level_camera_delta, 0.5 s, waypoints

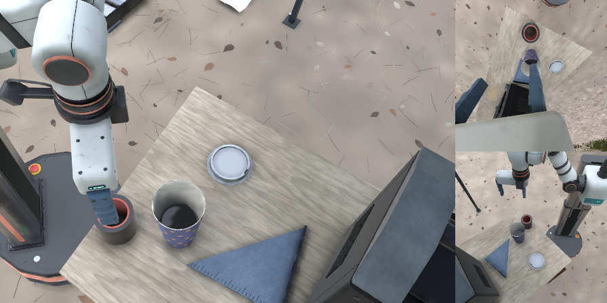R -123 588 315, 0 100 0, -20 0 98, 96. Camera 913, 7 88 47, 100 -8 0

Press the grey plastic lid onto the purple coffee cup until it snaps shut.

R505515505493481493500
